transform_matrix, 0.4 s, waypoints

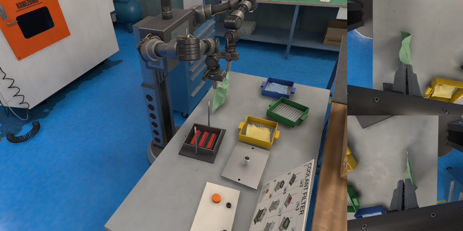R 413 -120 220, -1 21 -98, -100 -1 0, 2. L 411 88 220, 0 -21 -98, 100 0 0, 2. Base. Camera 874 -1262 1041, -43 63 -64, 86 50 -9
right matrix: 0.010 -1.000 -0.006 0.413 -0.978 -0.011 0.208 -0.120 -0.208 0.004 -0.978 0.220; gripper: 0.002
left matrix: -0.004 1.000 -0.003 0.411 0.978 0.003 -0.208 0.088 -0.208 -0.004 -0.978 0.220; gripper: 0.002
base: 0.000 0.000 0.000

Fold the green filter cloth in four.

right matrix: 0.012 -1.000 0.001 0.439 -0.978 -0.011 0.210 -0.120 -0.210 -0.004 -0.978 0.188; gripper: 0.000
left matrix: -0.005 1.000 -0.001 0.436 0.978 0.004 -0.208 0.088 -0.208 -0.002 -0.978 0.189; gripper: 0.001
